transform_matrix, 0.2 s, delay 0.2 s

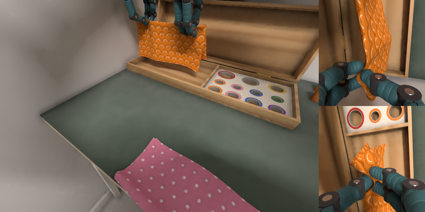R 619 2 167, 33 -20 -92, -80 46 -38, 0, tips 0 -7 147, 12 5 148, -12 6 148. L 682 151 164, 32 -17 -93, -81 45 -37, 0, tips 0 -7 142, 12 -19 145, -12 -18 145. Base. Head 10 42. Camera 190 15 263, 73 13 -67, 18 -98 0
right matrix: -0.496 -0.804 0.328 0.619 -0.868 0.456 -0.196 0.002 0.008 -0.382 -0.924 0.167; gripper: 0.000; thumb: 0.000 -0.007 0.147; index: 0.012 0.005 0.148; middle: -0.012 0.006 0.148
left matrix: -0.485 -0.813 0.323 0.682 -0.875 0.454 -0.171 0.151 -0.008 -0.366 -0.931 0.164; gripper: 0.000; thumb: 0.000 -0.007 0.142; index: 0.012 -0.019 0.145; middle: -0.012 -0.018 0.145
base: 0.000 0.000 0.000
head: 0.176 0.732

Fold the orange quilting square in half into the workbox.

right matrix: -0.488 -0.802 0.343 0.623 -0.873 0.444 -0.203 -0.001 0.010 -0.399 -0.917 0.167; thumb: 0.000 0.006 0.141; index: 0.012 -0.005 0.144; middle: -0.012 -0.004 0.144
left matrix: -0.477 -0.811 0.339 0.686 -0.879 0.443 -0.178 0.149 -0.006 -0.383 -0.924 0.163; thumb: 0.000 -0.009 0.140; index: 0.012 -0.016 0.144; middle: -0.012 -0.015 0.144
